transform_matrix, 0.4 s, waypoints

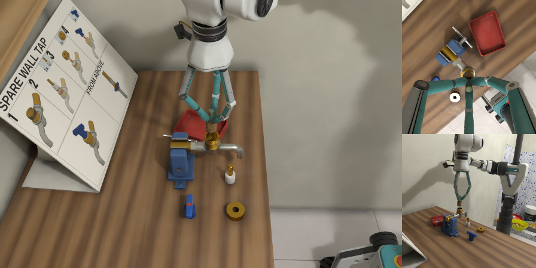R 667 -83 179, 0 0 -100, -96 -29 0, 7, tips 0 -10 199, 8 5 199, -9 5 199. Base. Camera 634 508 777, 6 -67 -74, -100 -5 -4
matrix: 0.290 -0.957 0.004 0.667 -0.957 -0.290 -0.002 -0.083 0.003 -0.004 -1.000 0.179; gripper: 0.007; thumb: 0.000 -0.010 0.199; index: 0.008 0.005 0.199; middle: -0.009 0.005 0.199
base: 0.000 0.000 0.000

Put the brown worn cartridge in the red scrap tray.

matrix: 0.289 -0.957 0.002 0.693 -0.957 -0.289 -0.002 -0.166 0.003 -0.001 -1.000 0.164; gripper: 0.000; thumb: 0.000 -0.001 0.196; index: -0.004 -0.003 0.194; middle: 0.003 -0.002 0.194
